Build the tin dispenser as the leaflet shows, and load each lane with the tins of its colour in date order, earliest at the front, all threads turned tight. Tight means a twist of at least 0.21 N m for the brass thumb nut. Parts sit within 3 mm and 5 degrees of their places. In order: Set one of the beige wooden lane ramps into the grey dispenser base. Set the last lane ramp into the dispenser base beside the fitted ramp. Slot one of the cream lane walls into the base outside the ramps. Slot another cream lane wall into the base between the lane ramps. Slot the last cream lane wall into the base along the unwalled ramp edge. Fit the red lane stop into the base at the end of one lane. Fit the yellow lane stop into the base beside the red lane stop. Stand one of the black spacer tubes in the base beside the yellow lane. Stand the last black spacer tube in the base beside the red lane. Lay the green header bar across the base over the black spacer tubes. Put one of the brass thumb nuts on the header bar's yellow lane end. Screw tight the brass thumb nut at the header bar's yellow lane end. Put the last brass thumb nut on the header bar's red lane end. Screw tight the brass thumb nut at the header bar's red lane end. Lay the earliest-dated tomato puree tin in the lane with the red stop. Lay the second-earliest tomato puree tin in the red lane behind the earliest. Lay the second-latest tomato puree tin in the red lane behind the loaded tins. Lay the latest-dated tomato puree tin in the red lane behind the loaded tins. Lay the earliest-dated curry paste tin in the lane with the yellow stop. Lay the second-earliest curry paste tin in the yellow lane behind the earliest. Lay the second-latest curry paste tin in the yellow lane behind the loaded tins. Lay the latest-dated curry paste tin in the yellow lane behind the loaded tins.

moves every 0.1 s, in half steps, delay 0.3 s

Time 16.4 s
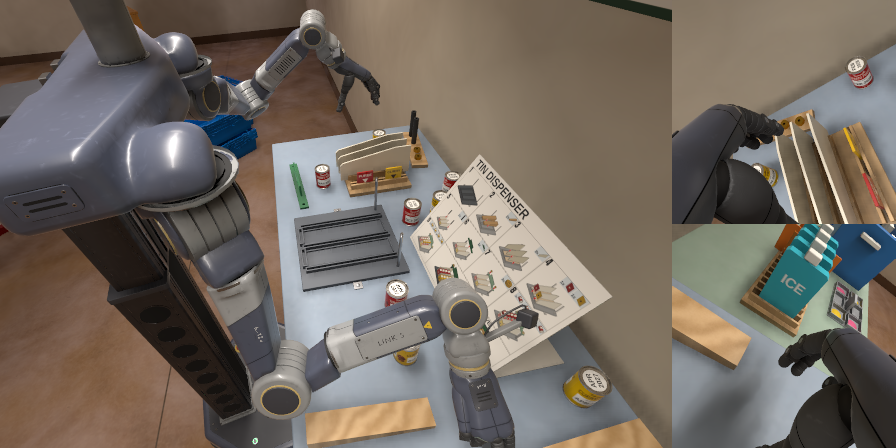C544 R560660290512599503519501402078t515500624i524593626m506593625r490540566l479539560e476635300 L509606485500600500406500465096t515512623i521394624m504394625r487393622l472396602e426603494

R598500484502496490500
R596500484502498490500
R594500486502498490500
R586502486502496490500
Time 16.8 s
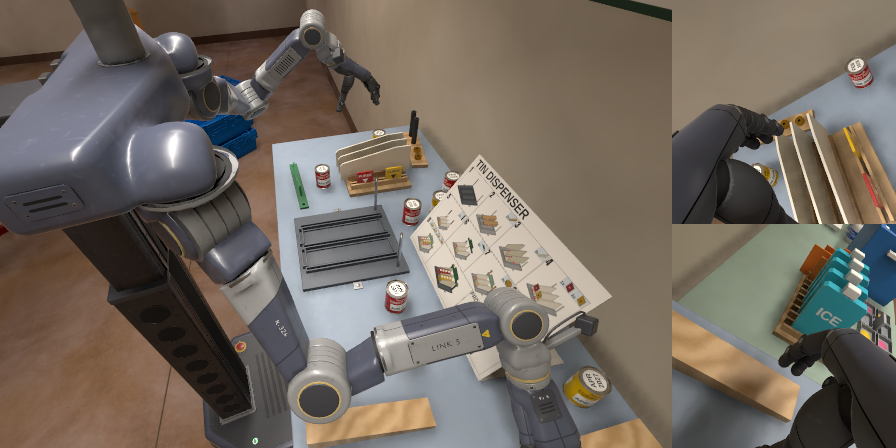C544 R583660287518598505521501402078t515500624i524593626m506593625r490540566l479539560e491626298 L509605485500600500406500465096t515512623i521394624m504394625r487393622l472396602e425602494

R559510488499498492500
R532516493499498494500
R511512496
hold
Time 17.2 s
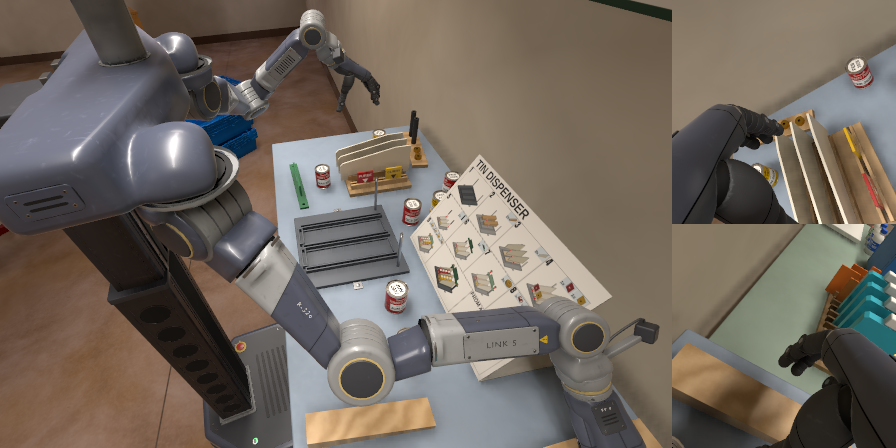C544 R602661285524597506522501403078t515500624i524593626m506593625r490540566l479539560e504616301 L509606485500600500406500465096t515512623i521394624m504394625r487393622l472396602e425603494

R496500499500500500500
hold
R498502500t500504500i500497500m500496500
R496512499t500505500i500496500m500495500
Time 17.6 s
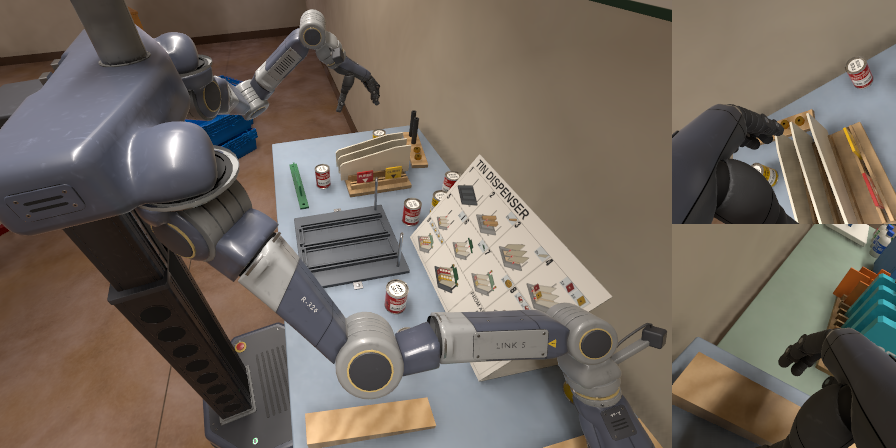C544 R603662284525597507523501403078t515500624i524593626m506593625r490540566l479539560e505615302 L509605485500600500406500465096t515512623i521394624m504394625r487393622l472396602e425603494

R494524499i500496500e500500500
R494530499t500504500i500496500m501495500e502500502
R496530497500502500500t500504500i500496500m501495500e503500507
R496528499t500504500i500496500m500495500
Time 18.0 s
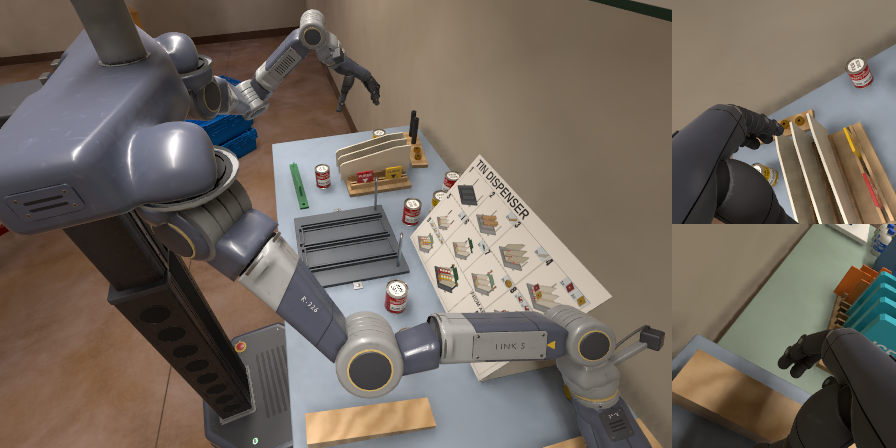C544 R603666284524597507523501403070t515504624i524590626m506589625r490540566l479539560e505616302 L509605485500600500406500465096t515512623i521394624m504394625r487393622l472396602e425602494

R498522502t500504500i500496500m500495500
R496512501t500504500i500496500m500495500
Rt500504500i500495500m500495500
Rt500504500i500495500m500495500
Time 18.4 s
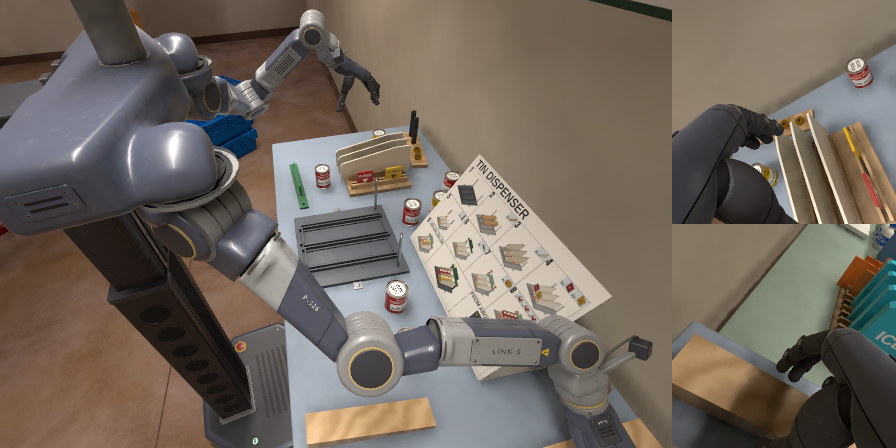C544 R603672284524597506522501403061t515509624i524585626m506583625r490540566l479539560e505616303 L509605485500600500406500465096t515512623i521394624m504394625r487393622l472396602e425603494

R498498500t500504500i500495500m500495500
Rt500504500i500495500m500495500
Rt500504500i500495500m500501500
Rt500499500i500495500
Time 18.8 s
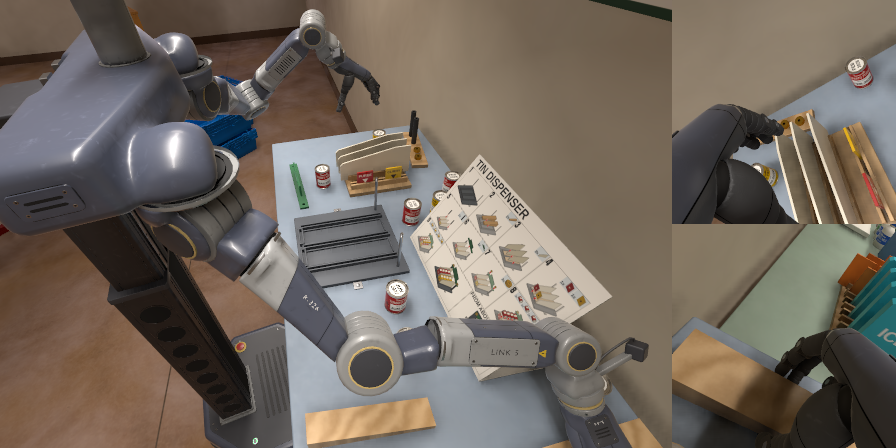C544 R603673284524597506522501403051t515513624i524579626m506578625r490540566l479539560e505616303 L509605485500600500406500465096t515512623i521394624m504394625r487393622l472396602e425603494

Rt500504499i500498499m500497499
Rt501514498i499494499m500491498r500500498l500500498
Rt502525496i499490498m499487497r500500497
Rt502527495i499488498m499487497l501500497
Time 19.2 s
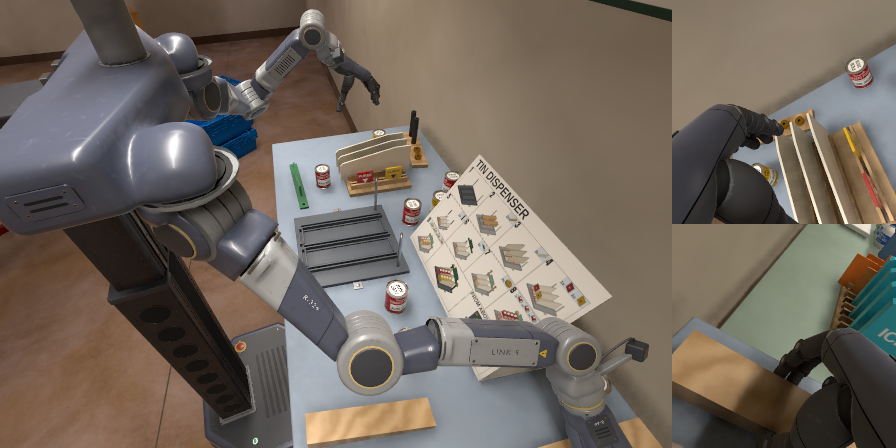C544 R603673284524597506522501403049t515513624i524576626m506578625r490540566l479539560e505616303 L509605485500600500406500465096t515512623i521394624m504394625r487393622l472396602e425603494

Rt502527494i499487497m499487496r500500497
R498496500i499486497m500486496r500500497l501501497
hold
Rr500500497l500500498
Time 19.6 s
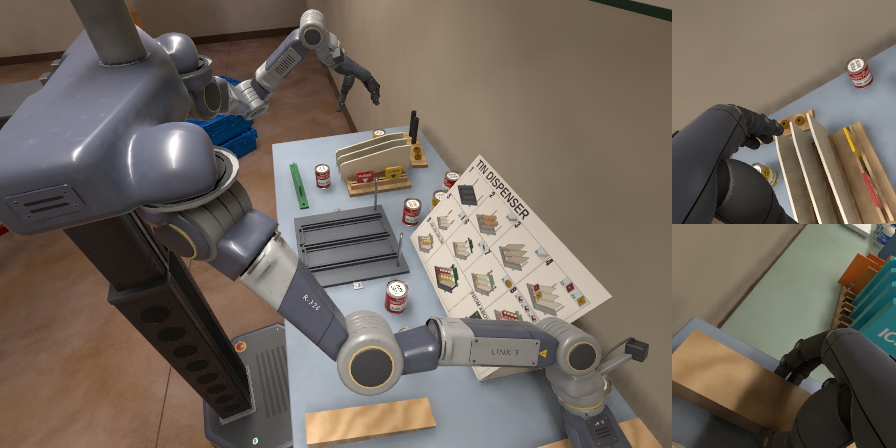C544 R603673284524597506523501403045t515516624i524575625m506575625r490540563l479539557e505616303 L509605485500600500406500465096t515512623i521394624m504394625r487393622l472396602e425603494

Rr500500497l500500498
hold
Rr500501498l500501498
R496482501
R496460501
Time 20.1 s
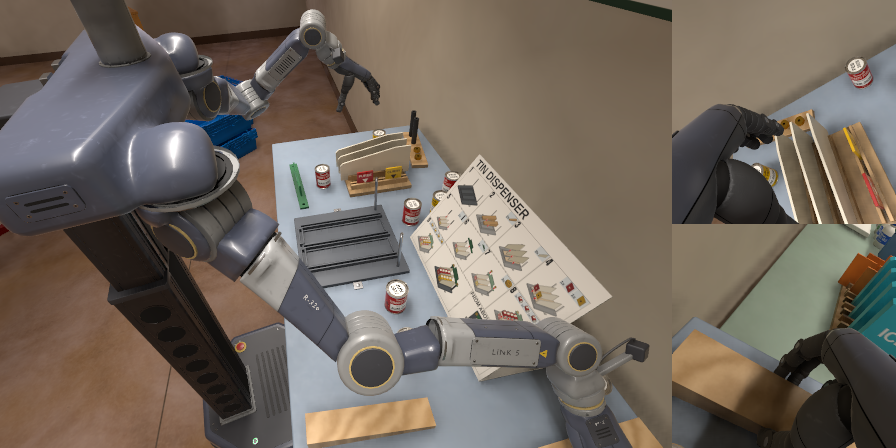C544 R603673284524597506522501403044t515516624i524575625m507575625r491540559l479540554e505616303 L509605485500600500406500465096t515512623i521394624m504394625r487393622l472396602e425603494

R496436499r499501499l500501499
R496416499
R496420499
R498444502r500501499
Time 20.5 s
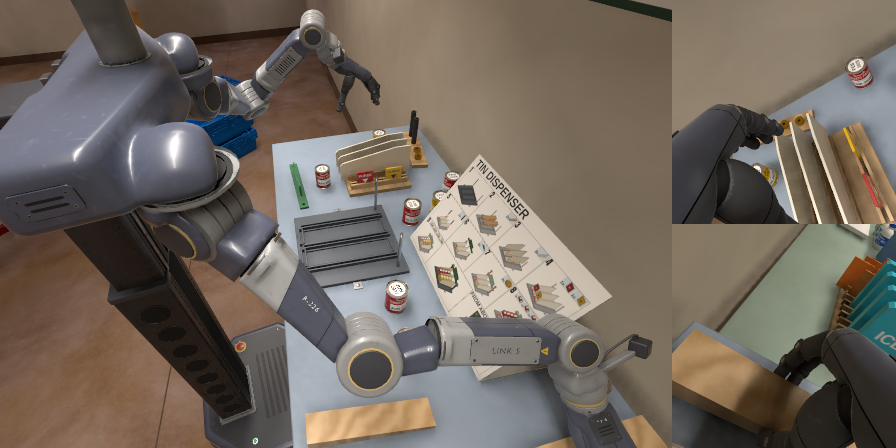C544 R603667284524597506523501403044t515516624i524575625m507575625r491541558l479541552e504616302 L509605485500600500406500465096t515512623i521394624m504394625r487393622l472396602e425603494

R498468500
R498486500
hold
hold
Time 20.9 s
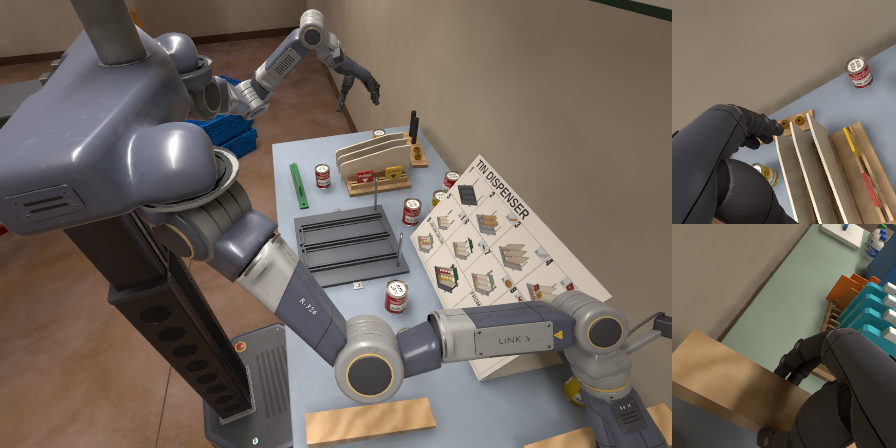C544 R603653284525597506523501403044t515516624i524575625m507575625r490542557l478542551e505614300 L509605485500600500406500465096t515512623i521394624m504394625r487393622l472396602e425603494

hold
hold
hold
R496498501
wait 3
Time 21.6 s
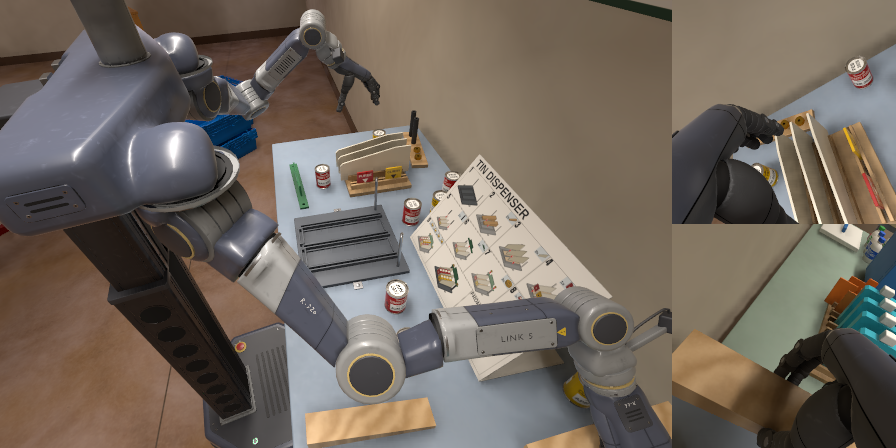C544 R603652284524597506523501403044t515516624i524575625m507575625r490542556l478542551e505614300 L509605485500600500406500465096t515512623i521394624m504394625r487393622l472396602e425603494

B499503497
B497510490
B494521479
R493492505498500498500 B492532469
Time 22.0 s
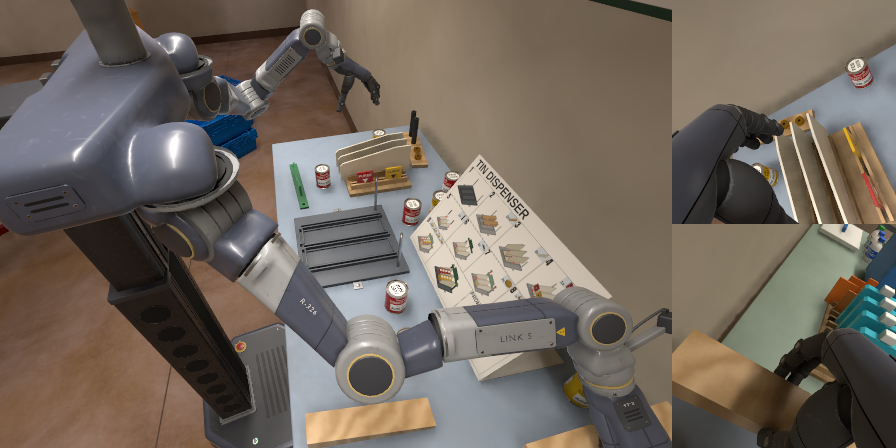C544 R602653284524597506522501403044t515516624i524575625m507575625r490542556l478542551e505614300 L509605484500600500406500465096t515512623i521394624m504394625r487393622l472396602e426603494

B489542459
B487550452
B486556446
B486560442
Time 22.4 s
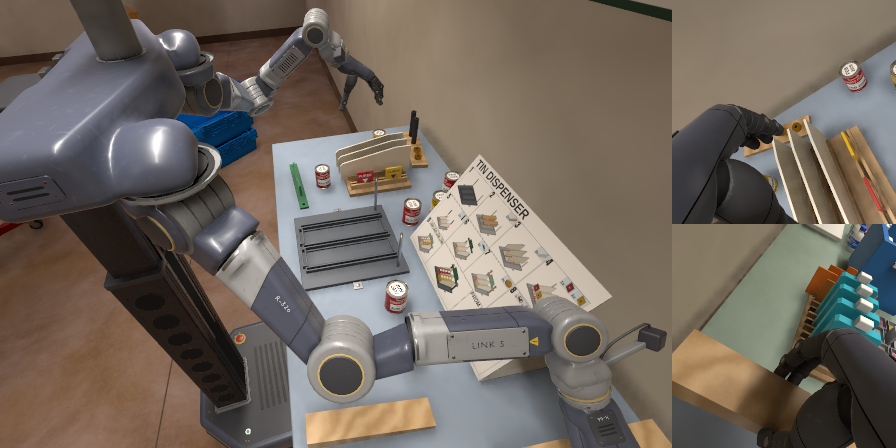C544 R586653278525597504513500401044t515516624i524575625m507575625r490542556l478542551e490614303 L511605486500600500403500474096t515512623i521394624m504394625r487393622l472396602e429603504

B486562439
B486561439
B487559441
B487555446
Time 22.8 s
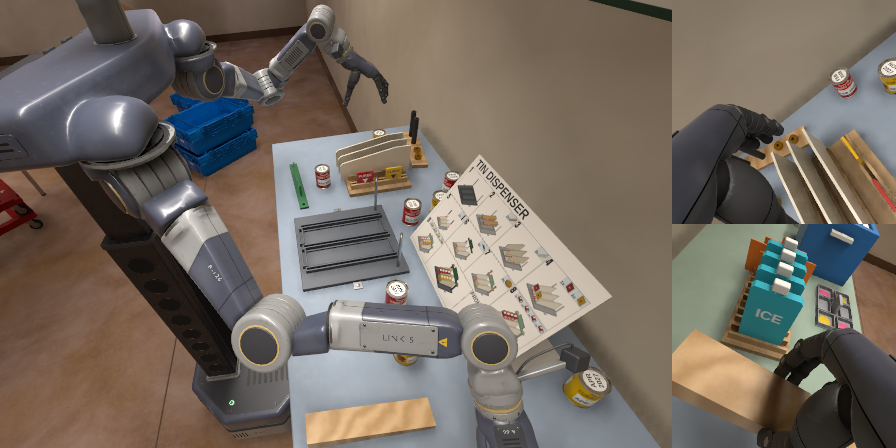C544 R552653272526597499495500400044t515516624i524575625m507575625r490542556l478542551e462614314 L516605491500600500400500491096t515512623i521394624m504394625r487393622l472396602e438603522

B488549452
B490541459
B492532468
B494522478
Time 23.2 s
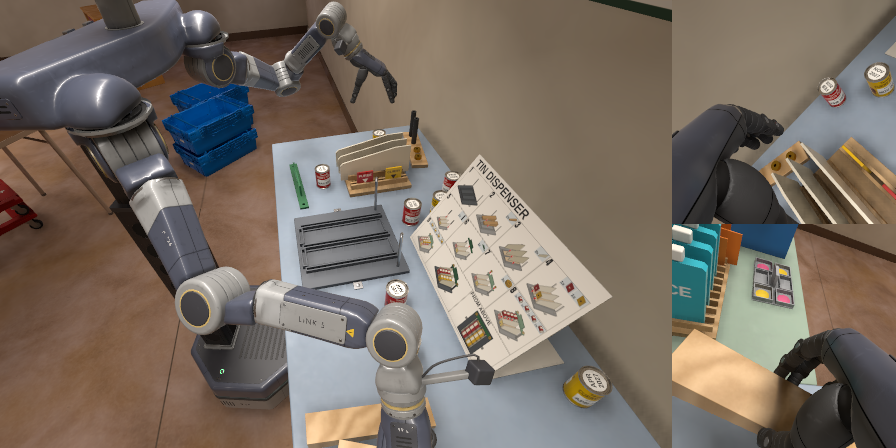C544 R520652273525597494479500402044t515516624i524575625m507575625r490542556l478542551e438614328 L521606494500600500400500508096t515512623i521394624m504394625r487393622l472396602e450602538

B497511489
hold
hold
hold
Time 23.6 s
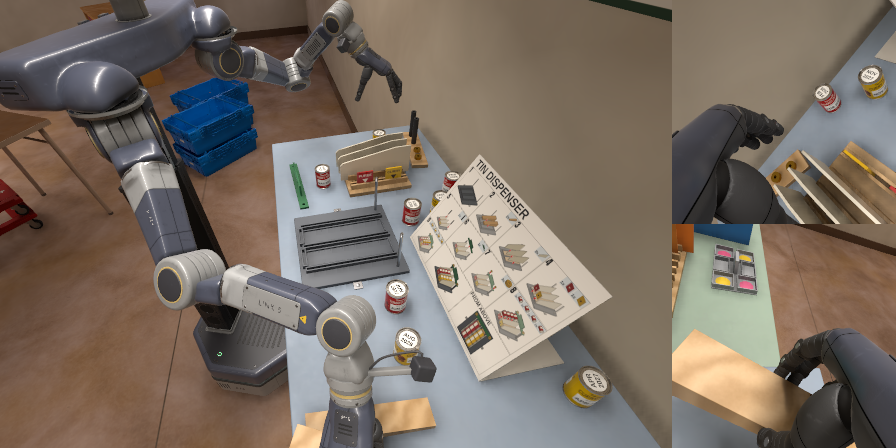C544 R506652274525597492471500404044t515516624i524575625m507575625r490542556l478542551e429614335 L524606495500600500401500516096t515512623i521394624m504394625r487393622l472396602e456602543

hold
hold
hold
R498496502
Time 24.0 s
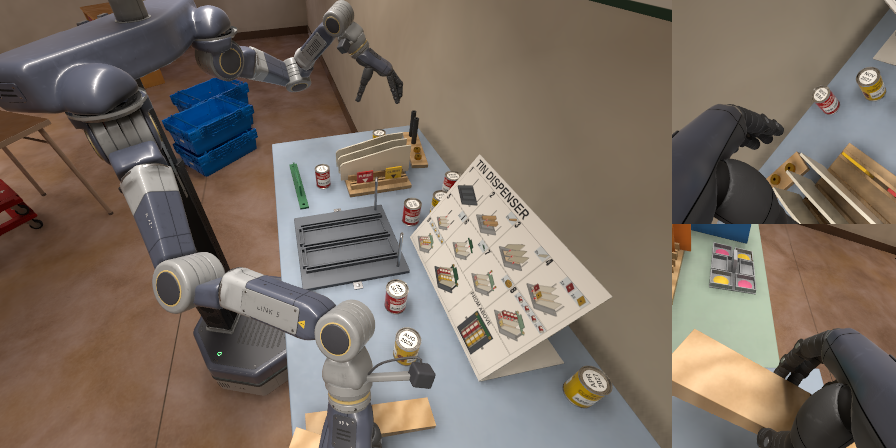C544 R506653273525597493471500404044t515516624i524575625m507575625r490542556l478542551e429614335 L524605493500600500401500516096t515512623i521394624m504394625r487393622l472396602e456603543

hold
hold
R497496504
R497486520500498500500
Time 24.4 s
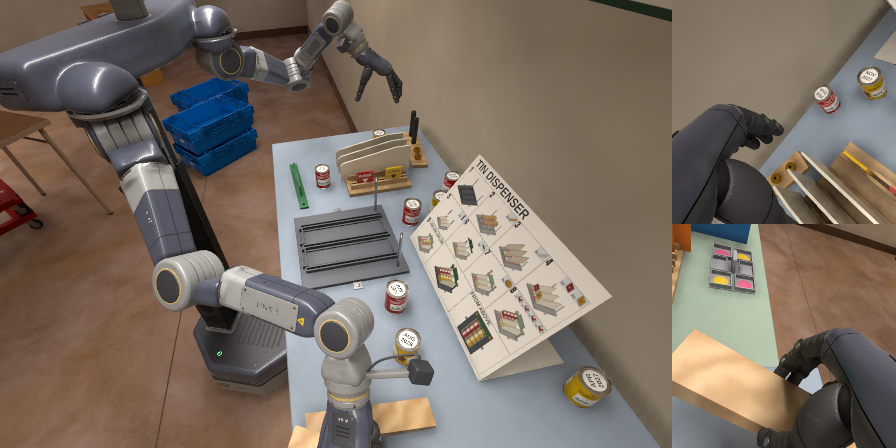C544 R506653274525597493471500404044t515516624i524575625m507575625r490542556l478542551e429614335 L524605494500600500401500516096t515512623i521394624m504394625r487393622l472396602e456603543

R496474538
R497472566500496500500
R499476591500492500500
R499476603500490500500
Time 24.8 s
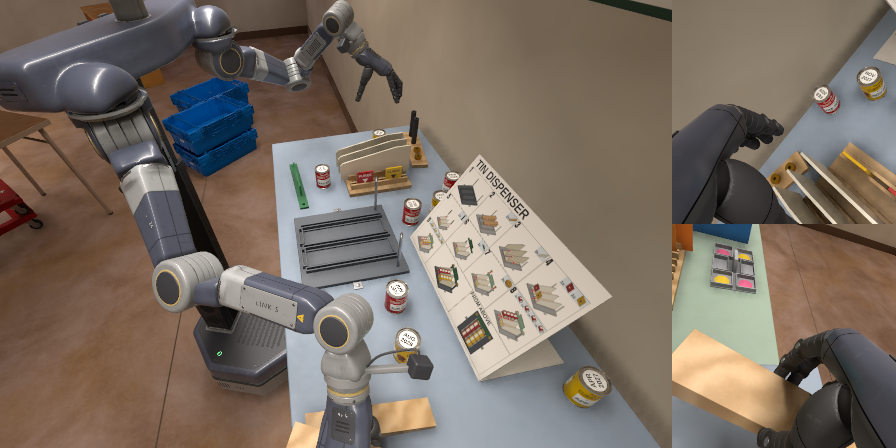C544 R506650277525597493472500404044t515516624i524575625m507575625r490542556l478542551e428616336 L524605494500600500401500516096t515512623i521394624m504394625r487393622l472396602e456603543

R496474605500492500500e490524521
R496476605500492500500e497518518
R498476605502490500500e503516521
R498476605502490500500e508514522
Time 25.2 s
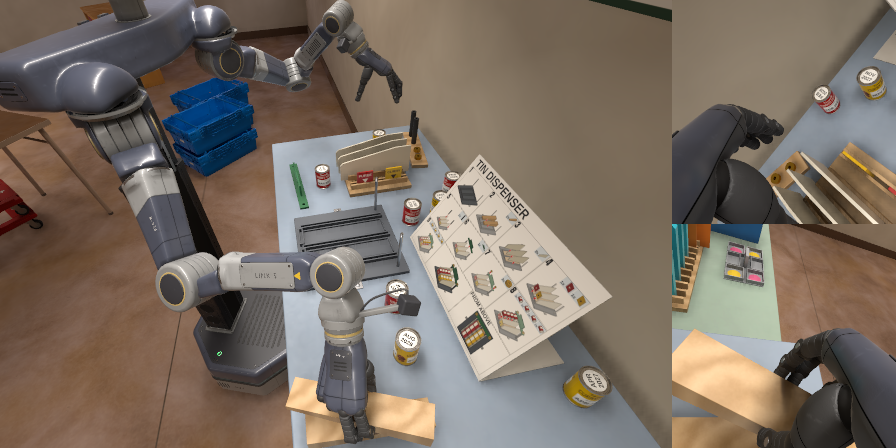C544 R506645299525597494478500402044t515516624i524575625m507575625r490542556l478542551e425623341 L524605494500600500401500516096t515512623i521394624m504394625r487393622l472396602e456602543

R498476605500492500500e512510522
R498476605500492500500e519506521
R499478603502492500500e521504520
R498482583502492500500
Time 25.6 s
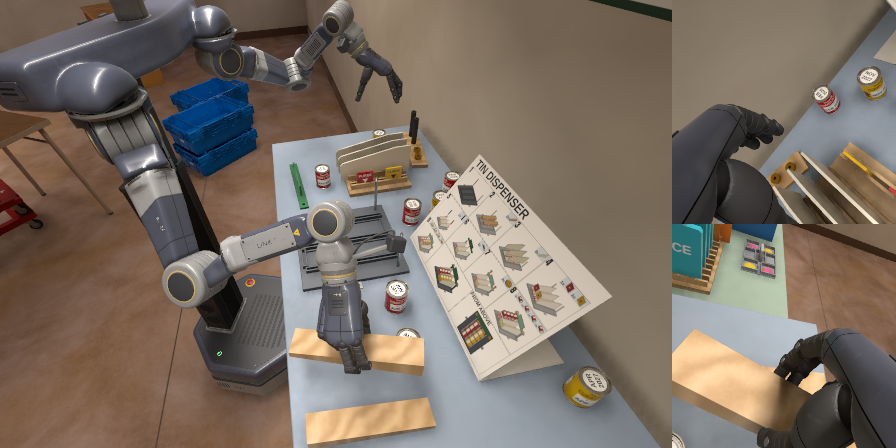C544 R505640322526596496485500401044t515516624i524575625m507575625r490542556l478542551e426626346 L524605494500600500401500516096t515512623i521394624m504394625r487393622l472396602e456602543

R497484562
R499484555500496498500e520504524
R501484555500494498500e522528573
R499484563500494500500e522542619
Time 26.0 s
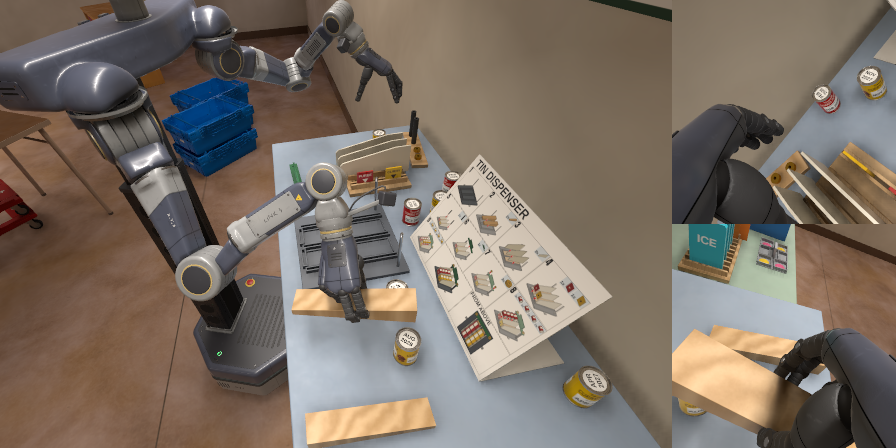C544 R505636341526597497490500401044t515516624i524575625m507575625r490542556l478542551e430627350 L524606494500600500401500516096t515512623i521394624m504394625r487393622l472396602e456603543

R496486570500494500500e519534625
R495484574500494500500e515520614
R496482583500494500500e513508612
R497480591500492500500e509500611
